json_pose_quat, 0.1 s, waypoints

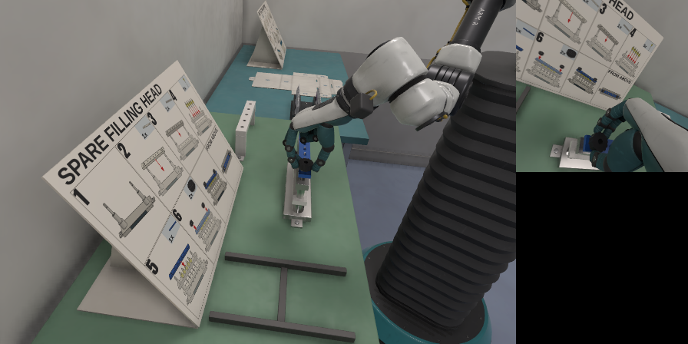R 560 -334 135, 0 2 -100, 18 -98 -2, 22, tips 14 27 124, 23 65 126, 6 64 125, -10 42 56, -22 42 51. Base. Camera 1024 -122 470, -66 -46 -59, -60 79 6
{"arm": {"position": [0.560, -0.334, 0.135], "rotation": [0.008, -0.996, -0.091, -0.001], "gripper": 0.022, "thumb": [0.014, 0.027, 0.124], "index": [0.023, 0.065, 0.126], "middle": [0.006, 0.064, 0.125], "ring": [-0.010, 0.042, 0.056], "little": [-0.022, 0.042, 0.051]}, "base": [0.000, 0.000, 0.000]}

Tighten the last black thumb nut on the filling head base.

{"arm": {"position": [0.562, -0.333, 0.135], "rotation": [0.005, -0.986, 0.169, 0.005], "gripper": 0.008, "thumb": [0.017, 0.042, 0.121], "index": [0.023, 0.057, 0.124], "middle": [0.006, 0.058, 0.122]}, "base": [0.000, 0.000, 0.001]}
